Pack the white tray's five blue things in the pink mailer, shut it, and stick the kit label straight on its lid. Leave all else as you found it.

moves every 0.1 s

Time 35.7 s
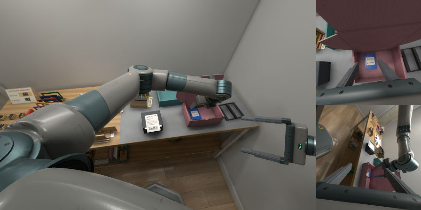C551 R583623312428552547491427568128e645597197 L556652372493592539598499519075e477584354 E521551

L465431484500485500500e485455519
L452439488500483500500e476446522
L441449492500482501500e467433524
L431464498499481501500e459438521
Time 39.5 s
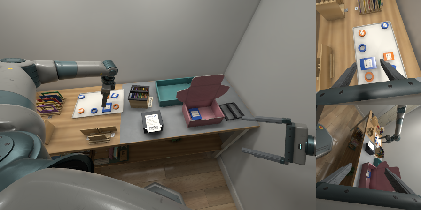C551 R584623312429552547491427568128e646597197 L406664394461592495488500599091e375569342 E521551

hold
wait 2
L499511498
L498523498
L497533497
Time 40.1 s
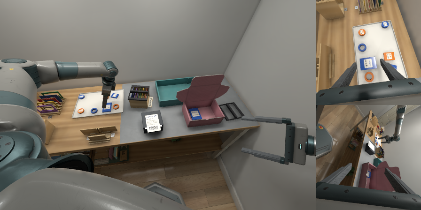C551 R584623312429552547491427568128e646597197 L406666393461592495488500599091e375570342 E521551

L496535498e510514504
L495531498
L496525498
L497516499
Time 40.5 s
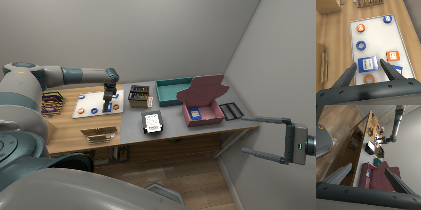C551 R584623312429552547491427568128e646597197 L405677393461592495488500599091e378574343 E521551

hold
hold
hold
hold
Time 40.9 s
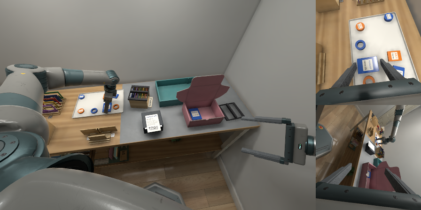C551 R584623312429552547491427568128e646597197 L404679393461592495488500599091e378575343 E521551

L500499499500500500485
hold
hold
hold
L500496499500500500497
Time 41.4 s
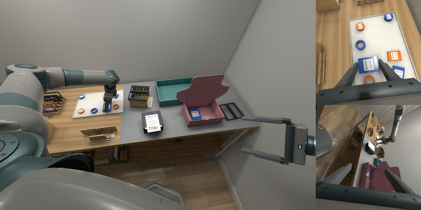C551 R584623312429552547491427568128e646597197 L404679393461592495488500599078e378575343 E521551

L500490499
L500480499
L500468499
L499466499
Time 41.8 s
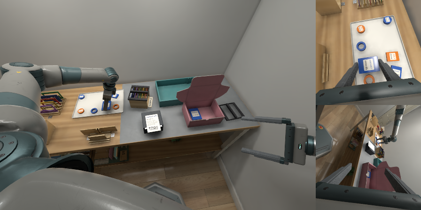C551 R584623312429552547491427568128e646597197 L404673393461592495488500599078e377573342 E521551

L499475499
hold
hold
hold
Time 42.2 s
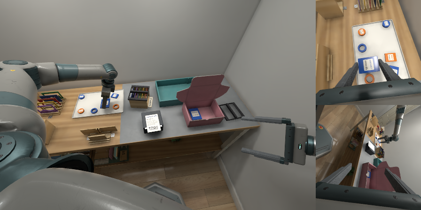C551 R584623312429552547491427568128e646597197 L404669393462592495488500599078e375570342 E521551

L500499499
hold
L507493495500502500500
L518483490500505500500
L532471484500509500500
